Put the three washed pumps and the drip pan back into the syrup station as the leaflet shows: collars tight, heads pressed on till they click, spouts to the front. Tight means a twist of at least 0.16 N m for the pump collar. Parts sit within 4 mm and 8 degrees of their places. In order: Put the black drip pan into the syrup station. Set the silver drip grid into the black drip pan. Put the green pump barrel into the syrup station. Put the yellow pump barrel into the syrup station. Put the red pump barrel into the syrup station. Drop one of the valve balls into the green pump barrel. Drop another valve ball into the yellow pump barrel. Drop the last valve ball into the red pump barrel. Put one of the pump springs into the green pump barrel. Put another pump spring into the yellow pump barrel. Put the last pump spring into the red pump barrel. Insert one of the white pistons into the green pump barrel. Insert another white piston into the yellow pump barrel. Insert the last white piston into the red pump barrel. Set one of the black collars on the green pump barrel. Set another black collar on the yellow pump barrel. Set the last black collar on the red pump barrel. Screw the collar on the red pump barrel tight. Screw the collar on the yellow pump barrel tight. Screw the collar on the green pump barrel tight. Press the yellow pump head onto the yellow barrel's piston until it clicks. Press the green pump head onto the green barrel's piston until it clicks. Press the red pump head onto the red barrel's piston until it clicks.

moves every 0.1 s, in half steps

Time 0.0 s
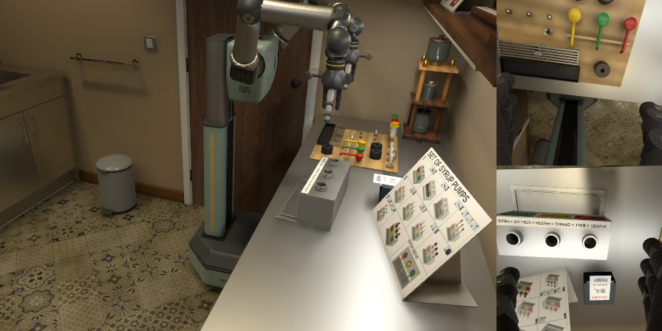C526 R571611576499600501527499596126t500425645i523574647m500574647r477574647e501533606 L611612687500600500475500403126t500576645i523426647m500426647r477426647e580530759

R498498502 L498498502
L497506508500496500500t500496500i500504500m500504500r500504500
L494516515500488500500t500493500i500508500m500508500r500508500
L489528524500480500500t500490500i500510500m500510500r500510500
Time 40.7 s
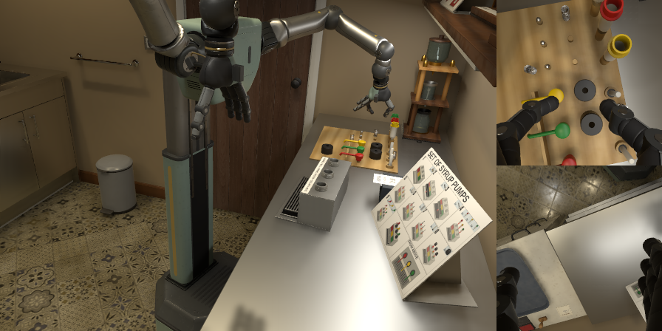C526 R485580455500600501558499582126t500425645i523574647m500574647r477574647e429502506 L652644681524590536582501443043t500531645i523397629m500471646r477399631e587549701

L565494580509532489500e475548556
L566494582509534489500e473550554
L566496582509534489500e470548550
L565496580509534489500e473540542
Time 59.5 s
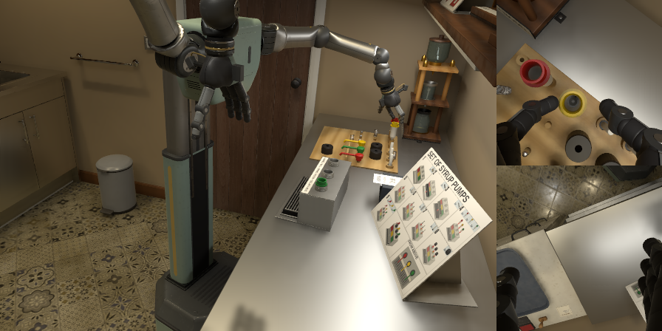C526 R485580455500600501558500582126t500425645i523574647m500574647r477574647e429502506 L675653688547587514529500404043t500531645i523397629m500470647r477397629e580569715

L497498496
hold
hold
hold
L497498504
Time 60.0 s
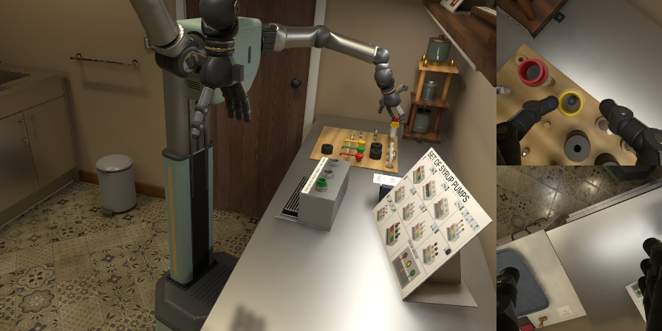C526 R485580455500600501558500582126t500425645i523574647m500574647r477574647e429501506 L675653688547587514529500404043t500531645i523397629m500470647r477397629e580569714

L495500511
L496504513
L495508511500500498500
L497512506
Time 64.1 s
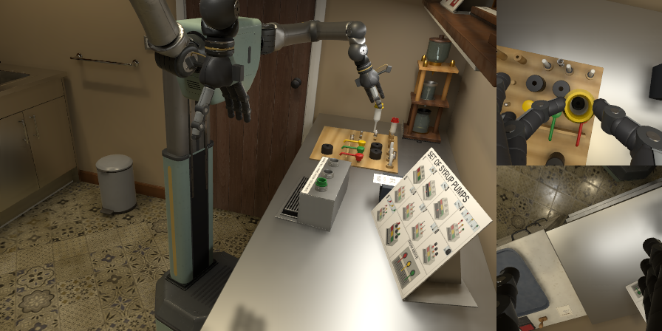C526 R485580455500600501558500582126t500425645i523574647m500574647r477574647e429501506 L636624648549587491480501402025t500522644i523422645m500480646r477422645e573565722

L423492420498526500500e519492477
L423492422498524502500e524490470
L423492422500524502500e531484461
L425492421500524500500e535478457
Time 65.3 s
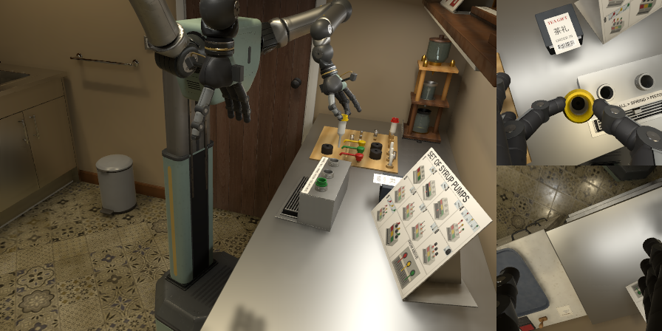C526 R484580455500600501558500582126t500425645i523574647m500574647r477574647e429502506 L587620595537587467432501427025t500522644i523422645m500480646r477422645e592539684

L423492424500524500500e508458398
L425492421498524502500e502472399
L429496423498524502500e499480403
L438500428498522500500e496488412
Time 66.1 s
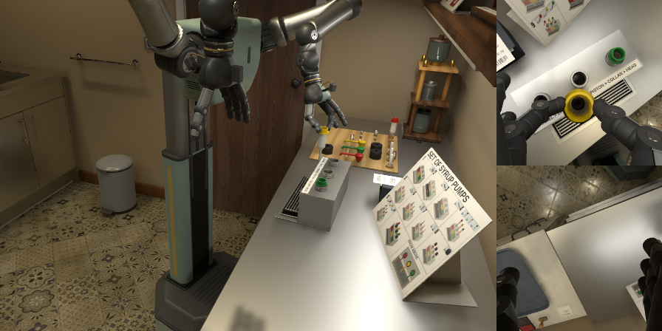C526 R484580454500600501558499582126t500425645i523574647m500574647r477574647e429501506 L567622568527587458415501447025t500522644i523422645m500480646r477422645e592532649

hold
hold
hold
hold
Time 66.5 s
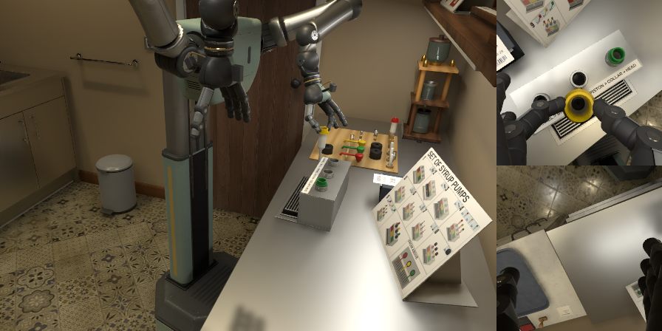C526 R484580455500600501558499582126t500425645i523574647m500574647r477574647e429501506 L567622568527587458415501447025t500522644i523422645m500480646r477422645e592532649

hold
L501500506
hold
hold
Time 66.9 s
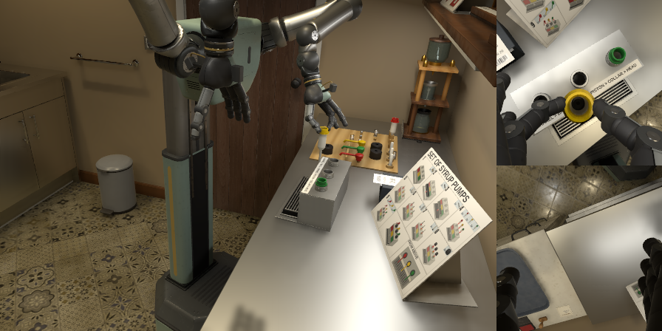C526 R484580454500600501558499582126t500425645i523574647m500574647r477574647e429501506 L567622568527587458415500447025t500522644i523422645m500480646r477422645e592533650

hold
hold
L503498496
L509498489
L513500478
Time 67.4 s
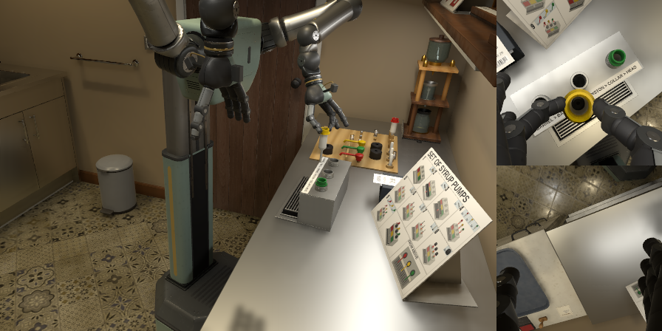C526 R484580454500600501558499582126t500425645i523574647m500574647r477574647e429501506 L568622567527587458415500447025t500522644i523422645m500480646r477422645e592533649

L516502472
L520502467
L520502469
L513502476
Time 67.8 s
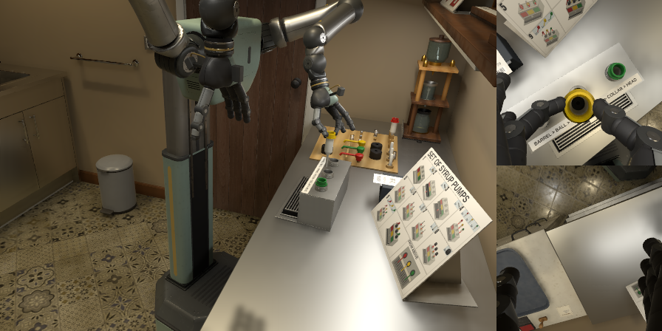C526 R484580454500600501558499582126t500425645i523574647m500574647r477574647e429501506 L572623560527587458415501447025t500522644i523422645m500480646r477422645e593535646

L508504485
L503510496498500500500
L500518502
L501528504
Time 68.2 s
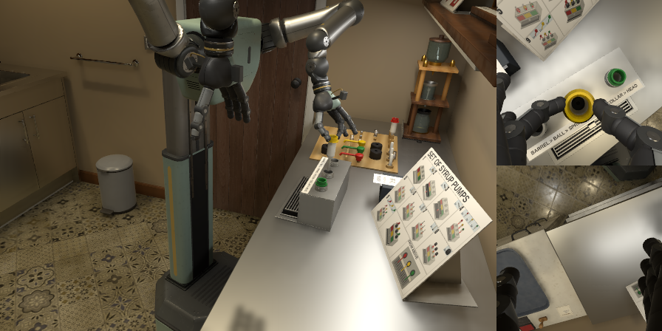C526 R484580454500600501558499582126t500425645i523574647m500574647r477574647e428501506 L573626557526587458415500447025t500522644i523422645m500480646r477422645e593537644

L500540502e507522491
L498554502
L498560502
L499564504
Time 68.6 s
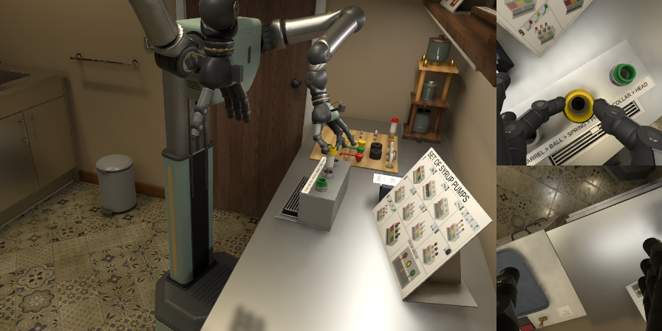C526 R484580454500600501558499582126t500425645i523574647m500574647r477574647e429501506 L573637557526587458415500447025t500522644i523422645m500480646r477422645e595544641

L499564504
L499558504
L499548504
L499536504
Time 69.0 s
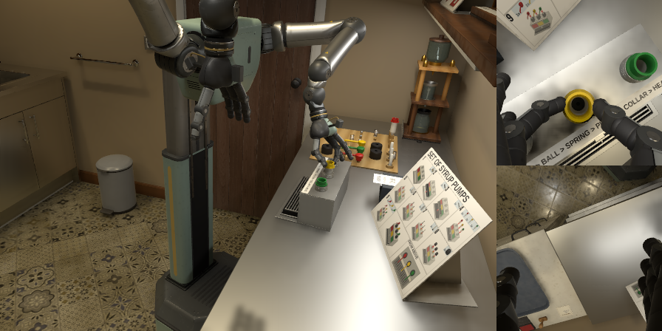C526 R484580454500600501558499582126t500425645i523574647m500574647r477574647e428501506 L573650557526587458415500447025t500522644i523422645m500480646r477422645e596553639

L499526504
L499514504
hold
hold
L498496502t500491497m500514496
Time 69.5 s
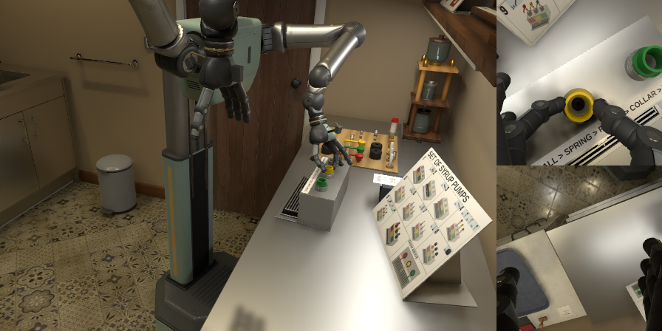C526 R484580454500600501558499582126t500425645i523574647m500574647r477574647e428501506 L573654557526587458415500447025t500522644i523422645m500480646r477422645e596556639

Lt500497499m500505499
L500496502t500501500m500499500
L500494502
Lt500501500
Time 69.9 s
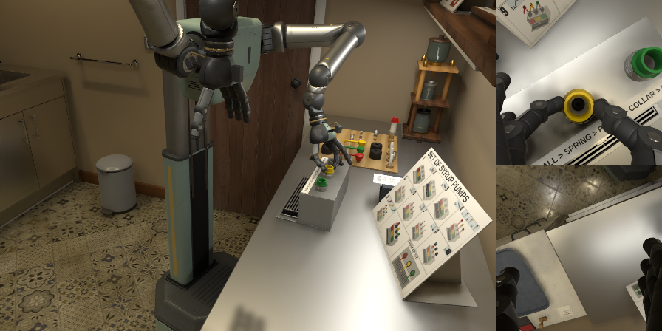C526 R484580454500600501558499582126t500425645i523574647m500574647r477574647e428501506 L573653557526587458415500447028t500523644i523422645m500477646r477422645e596556639

L499496504t500501500m500500499
L499496504t500503500m500498500
Lt500504500m500496500
Li500498499r500498499
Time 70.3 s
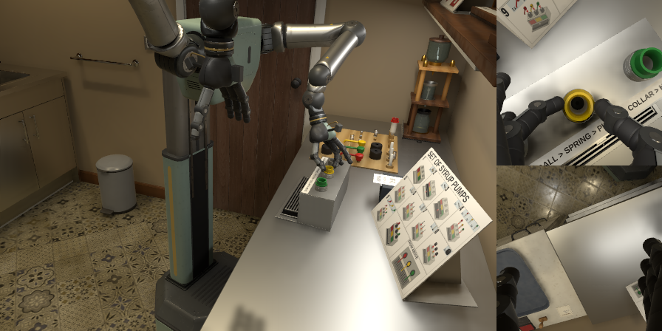C526 R484580454500600501558499582126t500425645i523574647m500574647r477574647e428501506 L573653557526587458415500447032t500526644i523422645m500476646r477422645e596555639

Li500487493r500488494
Lt500502500i500486492r500486492
Li500486492m500499500r500486492
L501494504t500503500i500487491m500498500r500487491
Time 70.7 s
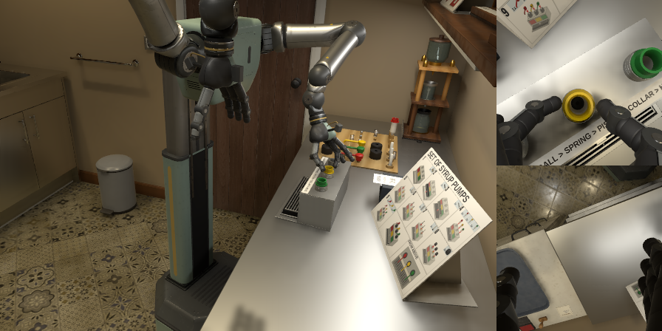C526 R484580454500600501558499582126t500425645i523574647m500574647r477574647e428501506 L573653557526587458415500447037t500528644i523409638m500473646r477410638e596555639

L501476504t500503500i500489492m500497500r500490492e496478499
L501456506i500494495r500492494
L506446515500494500500i500496497r500495496
L518444530502488502500i500497497
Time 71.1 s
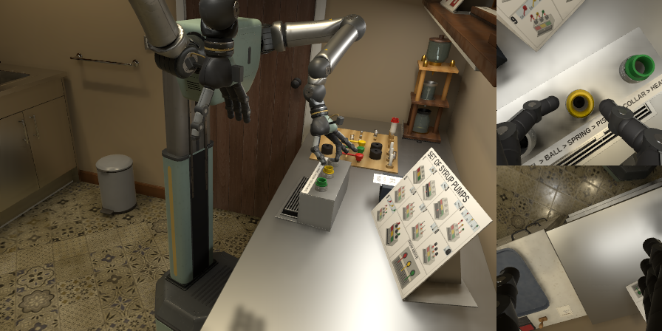C526 R484580454500600501558499582126t500425645i523574647m500574647r477574647e429502506 L574645558527587458416500446042t500531644i523399631m500471646r477398630e596549641

L537454553502484502500
L553468576502480502500
L562484588502478502500
L565494590502478502500e502498591
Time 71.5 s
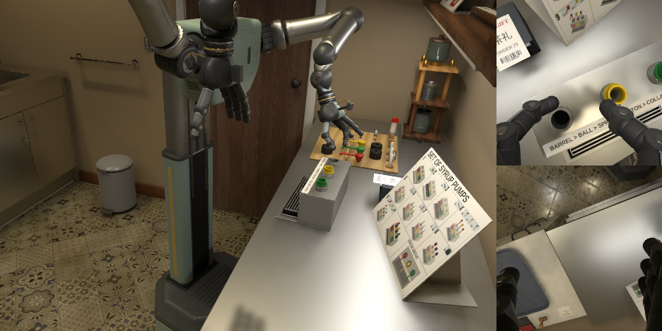C526 R484580454500600501558499582126t500425645i523574647m500574647r477574647e429502506 L585638573531588464425500434043t500531644i523398629m500471646r477398629e597545657

L565500592502478502500
L563500590502478502500
L563500590502478502500
L562500588502478502500
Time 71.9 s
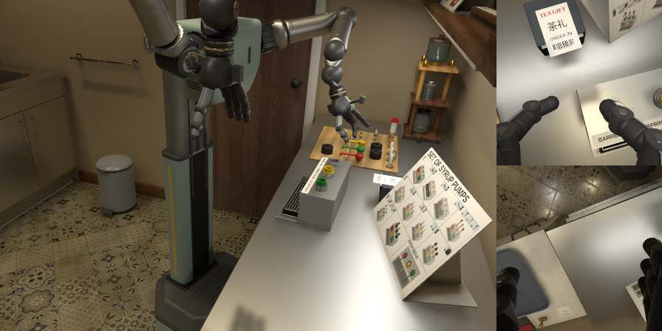C526 R484580455500600501558499582126t500425645i523574647m500574647r477574647e429502506 L599638593535589470436500423043t500531644i523397629m500471646r477398629e595547679

L565502590502478502500e477516586
L565502590502478502500e474518578
L565502590502478502500e470518577
L565502590502478502500
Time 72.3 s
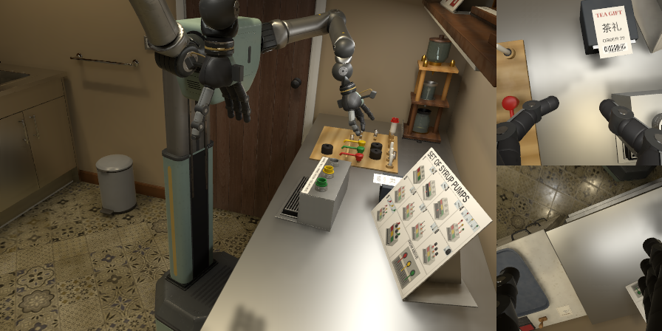C526 R484580455500600501558499582126t500425645i523574647m500574647r477574647e429501506 L613639612538590478450500413043t500531644i523397629m500471646r477398629e589551698

L565500590502478502500
L564500588502478502500
L562500588502478502500
L565500590502478502500
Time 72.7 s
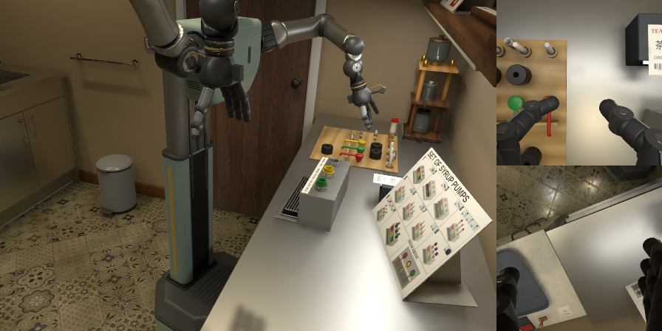C526 R484580455500600501558499582126t500425645i523574647m500574647r477574647e429501506 L627639632539591485465500406043t500531644i523397629m500471646r477398629e581557712

L564500588500478502500
L562502588500478502500
L563502590502478502500
L565500590502478502500
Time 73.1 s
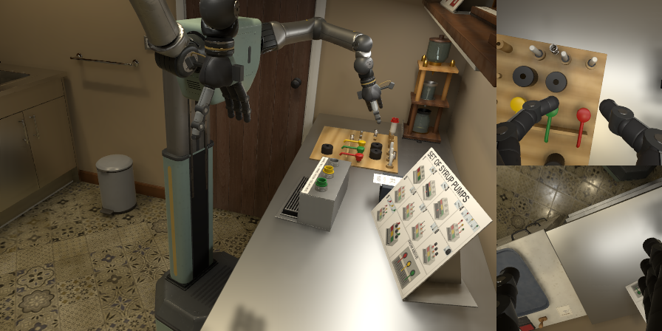C526 R485580455500600501558499582126t500425645i523574647m500574647r477574647e429501506 L642640652539592492481500402043t500531644i523397629m500471646r477398629e576562719

L564500586500478502500
L564500586500478502500
L562500588502476502500e503494494
L562500588502478500500e507490491
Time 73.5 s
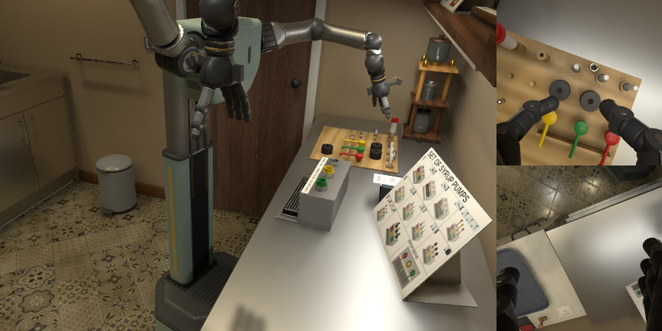C526 R485580455500600501558500582126t500425645i523574647m500574647r477574647e429501506 L656641672537593499498500400043t500531644i523397629m500471646r477398629e575562720

L564500586500478500500e512490486
L562502588500478502500e521492477
L562508586500478502500
L564516584500478502500
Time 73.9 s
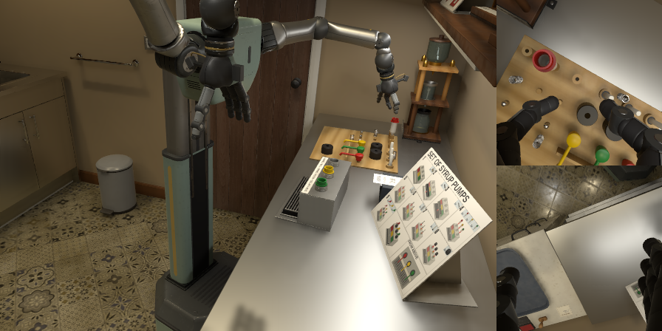C526 R485580455500600501558500582126t500425645i523574647m500574647r477574647e429502506 L670642692535594505515499401043t500531644i523397629m500471646r477398629e578560716

L556530571502480502500
L544538555502484500500
L527538533500488500500
L510532515500492500500
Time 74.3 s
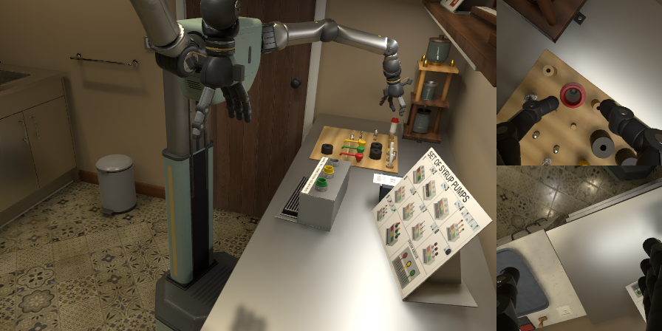C526 R485580455500600501558500582126t500425645i523574647m500574647r477574647e429501506 L681650704532594509527500404043t500531644i523397629m500471646r477398629e586562706

L501518504
hold
hold
hold
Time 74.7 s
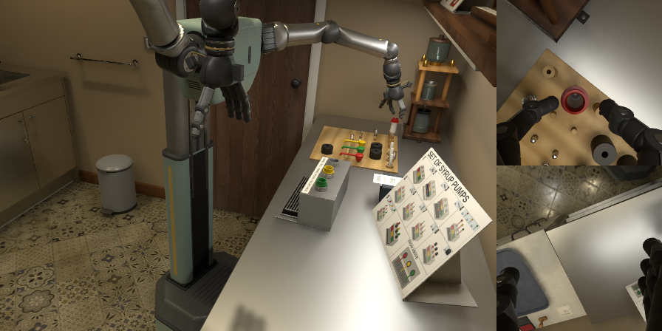C526 R485580455500600501558500582126t500425645i523574647m500574647r477574647e429501506 L681652705532594510528500404043t500531644i523397629m500471646r477398629e587563705

hold
hold
L498496498
L496496497
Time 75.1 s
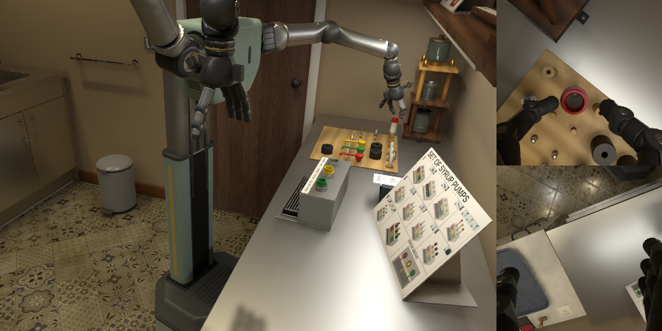C526 R485580455500600501558500582126t500425645i523574647m500574647r477574647e429501506 L681652705532594510528500404043t500531644i523397629m500471646r477398629e587563705

hold
hold
hold
L496498503
L497500506
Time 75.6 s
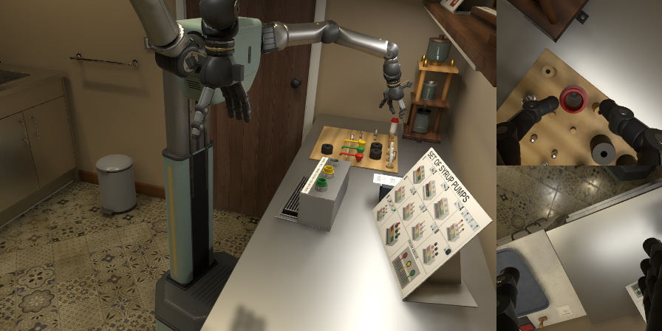C526 R485580455500600501558500582126t500425645i523574647m500574647r477574647e429501506 L681652704532594510528500404043t500531644i523397629m500471646r477398629e586563705

L495504509
L495508507
L495512505
L496514503t500499500m500501500
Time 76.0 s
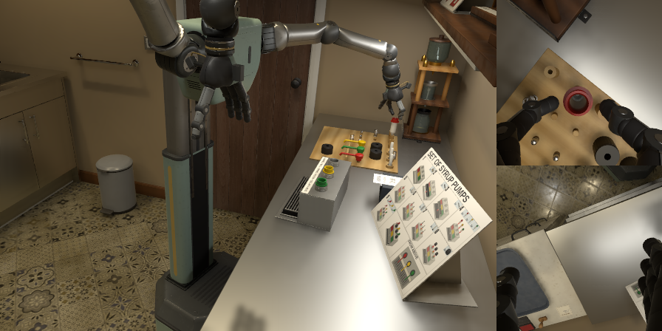C526 R485580455500600501558500582126t500425645i523574647m500574647r477574647e429501506 L681654706533594510528500404043t500531644i523397629m500471646r477398629e586564705

L496516501t500496500m500505500
L498516498t500492500m500508500
L498510498t500489500m500510500
Lt500498500m500501500
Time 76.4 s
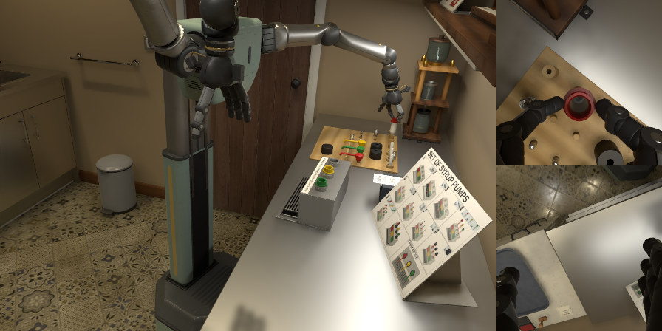C526 R485580455500600501558500582126t500425645i523574647m500574647r477574647e429501506 L681658706532594510528500404030t500525644i523397629m500477646r477398629e587565705

Lt500496499i500502502m500506498r500502501
Lt500493498i500506505m500514496r500505504
Lt500488496m500519493r500506505
Li500506505m500517494r500506505
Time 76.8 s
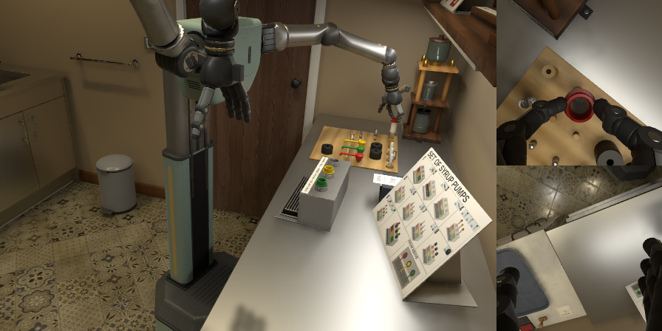C526 R485580455500600501558500582126t500425645i523574647m500574647r477574647e429501506 L681658706532594510528500404025t500523644i523402633m500481646r477402632e587565705

Lt500487496i500506505m500517494r500506505
Lt500489497i500507505m500514496r500507505
Lt500494498i500507505m500508498r500507504
Lt500496499i500507504m500506498r500507504
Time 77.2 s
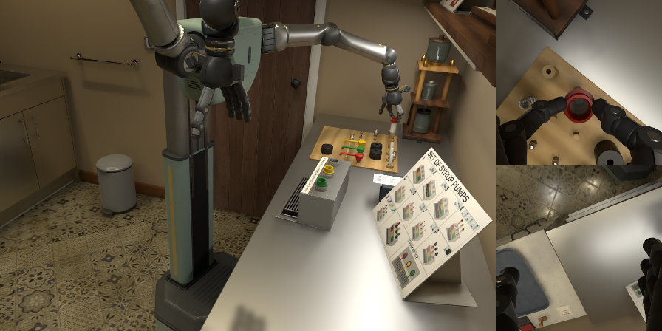C526 R485580455500600501558500582126t500425645i523574647m500574647r477574647e429501506 L681658706532594510528500404025t500522644i523409638m500480646r477410639e587565705

Li500507504m500507498r500507504
Lr500507504
L496498501i500505503r500507504
hold
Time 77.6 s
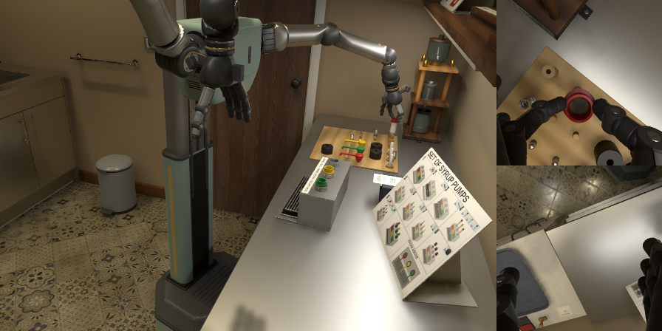C526 R485580455500600501558500582126t500425645i523574647m500574647r477574647e429501506 L681658706532594510528500404026t500523644i523416642m500479646r477418643e587565705

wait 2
Lt500498499m500504499r500500499
Lt500499500i500499500m500501500r500499500
Lt500501500m500499500
hold
Lt500501500m500499500
Lt500502500m500499500
Lt500506500i500499499m500494500r500499499
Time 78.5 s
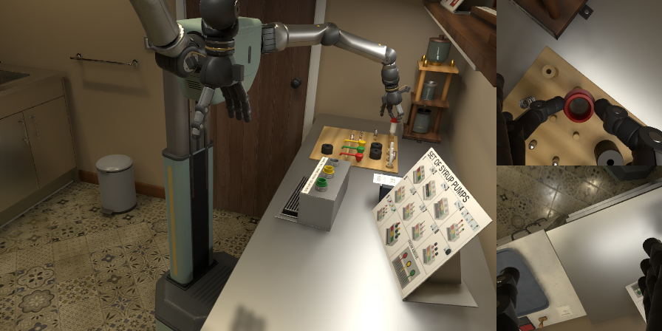C526 R485580455500600501558500582126t500425645i523574647m500574647r477574647e429501506 L680658706532594510528500404030t500525645i523417643m500477646r477419644e587565705

Lt500507500i500490493m500493500r500490494
Li500487492r500485490
Li500485490r500484489
Li500489492r500488491
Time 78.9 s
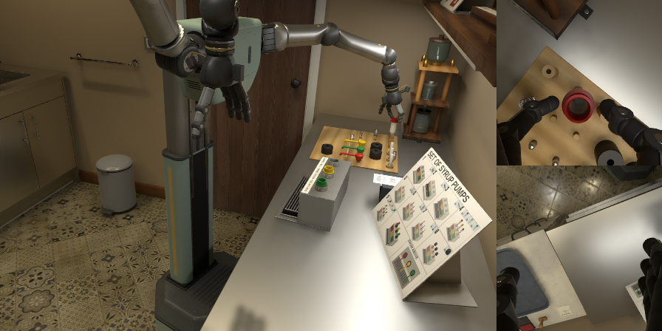C526 R485580455500600501558500582126t500425645i523574647m500574647r477574647e429501506 L680658706532594510528500404043t500531645i523403634m500471646r477404635e587565705

Li500493494r500492494
Lr500495496
hold
hold
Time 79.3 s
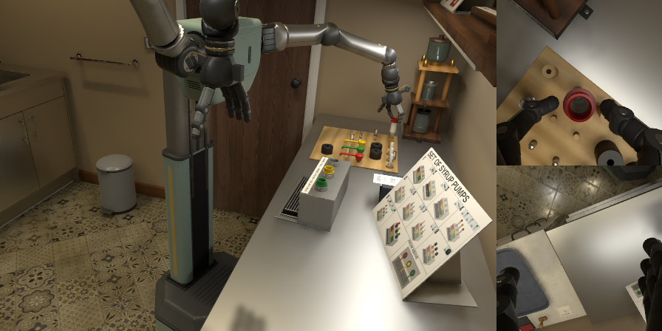C526 R485580455500600501558500582126t500425645i523574647m500574647r477574647e429501506 L680658706532594510528500404043t500532645i523398630m500470646r477398629e587565705

Li500499499
hold
L498488498
L496470499
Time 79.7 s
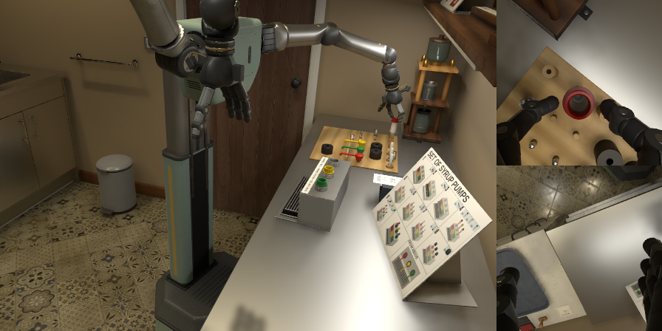C526 R485580455500600501558500582126t500425645i523574647m500574647r477574647e429501506 L681657706533594510528500404043t500532645i523398629m500470646r477397629e587565705

L494456499
L490450499
L492460497
L496476499500498498500
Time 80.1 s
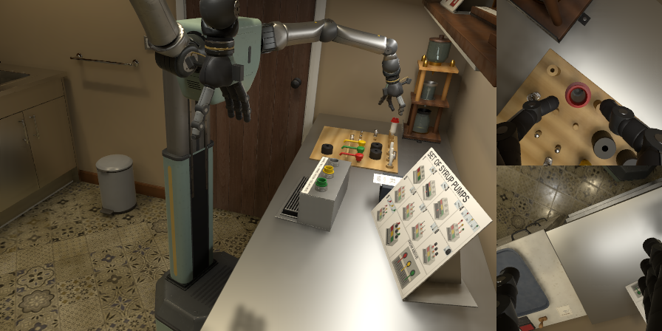C526 R484580455500600501558500582126t500425645i523574647m500574647r477574647e429501506 L680648705533594510529500404043t500532645i523398629m500470646r477397629e585562708

L500500502
L503518504500500500500
L500522502
hold
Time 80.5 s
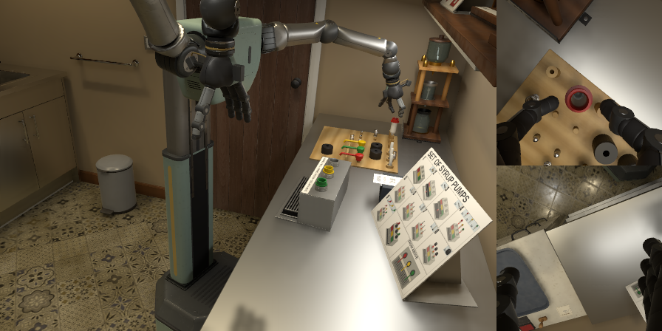C526 R485580455500600501558500582126t500425645i523574647m500574647r477574647e429501506 L680652706533594510529500404043t500532645i523398629m500470646r477397629e585563707

hold
L496496501
hold
L498504500
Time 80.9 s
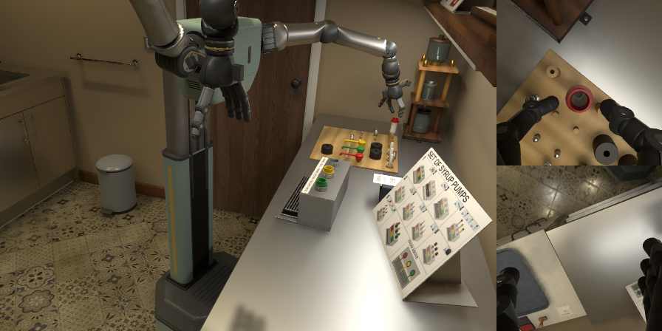C526 R484580455500600501558500582126t500425645i523574647m500574647r477574647e429501506 L680652706533594510529500404043t500532645i523398629m500470646r477397629e585563707

L498516498
L498524498t500497500m500503500
L498526498t500494500m500507500
L496518501t500490500m500510500
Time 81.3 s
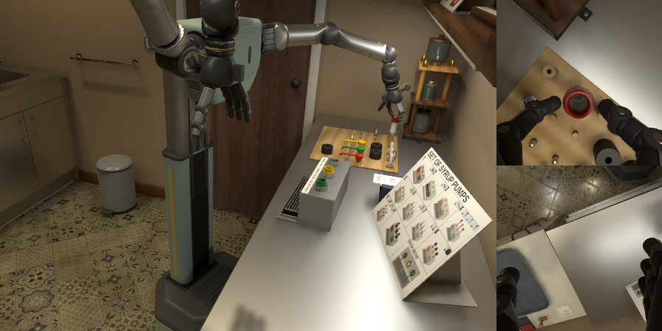C526 R485580455500600501558500582126t500425645i523574647m500574647r477574647e429501506 L680657706533594510529500404036t500528645i523398629m500474647r477397629e586565706

L496506501t500489500m500511500
Lt500498500m500504499
L496498501t500495499i500504503m500509497r500502502
Lt500491496i500506505m500517493r500505505
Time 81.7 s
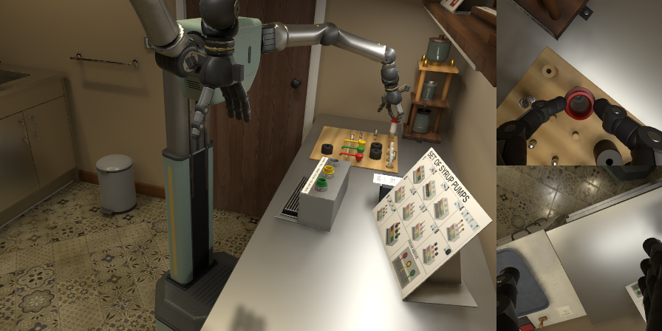C526 R485580455500600501558500582126t500425645i523574647m500574647r477574647e429501506 L680658706533594510529500404027t500524645i523400631m500480646r477398630e586565706

Lt500488496i500506505m500518493r500508507
Lt500487496i500506505m500518494r500507506
Li500506505r500506505
Li500507505r500506504
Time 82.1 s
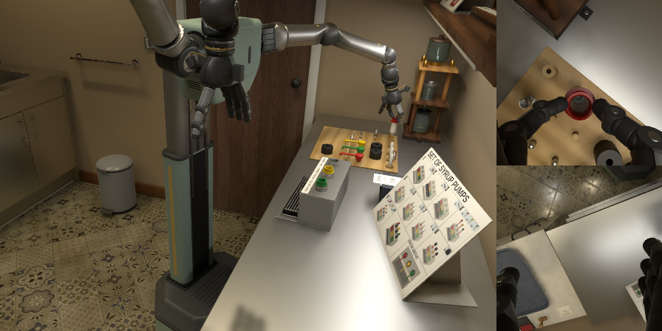C526 R485580455500600501558500582126t500425645i523574647m500574647r477574647e429501506 L680658706533594510529500404025t500523644i523406637m500480646r477407637e586565706

Li500507504m500518493r500505503
Li500507504r500503502
L498486500i500507504r500505503
L498466500i500507504r500506503
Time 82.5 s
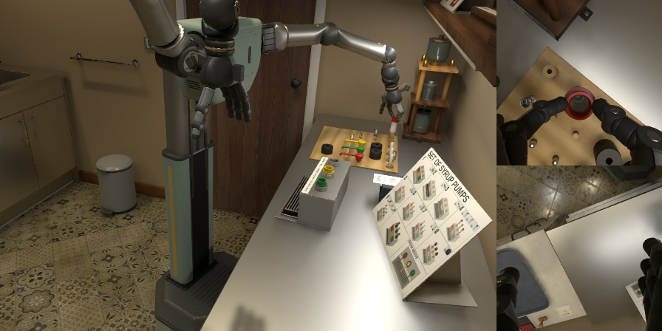C526 R485580455500600501558500582126t500425645i523574647m500574647r477574647e429501506 L680656706533594510529500404025t500523644i523415642m500480646r477412641e586565706

L498446500
L496436499i500504502r500504502
L494436497i500503501r500505502
L489442493
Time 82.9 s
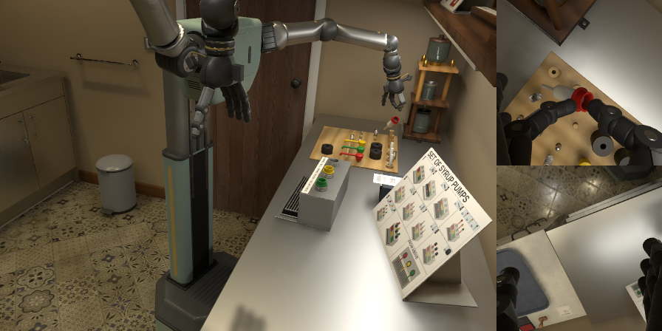C526 R485580455500600501558500582126t500425645i523574647m500574647r477574647e429501506 L680643705533594510529500404004t500515642i523421644m500493641r477419644e584561708

L481448478t500491497i500502501m500511496r500504502
L471450451t500493498m500506499
L470460445500502500500t500506504i500482489m500487507r500481489
L482480468
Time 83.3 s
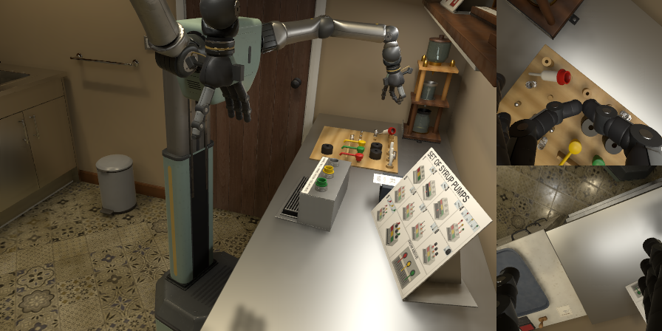C526 R485580455500600501558500582126t500425645i523574647m500574647r477574647e429501506 L675635697534594509528500404003t500513643i523413641m500492644r477411640e582558712

Lt500506503m500488505r500483488
Li500489492r500490492
Li500492494r500496497
L496498501r500496496
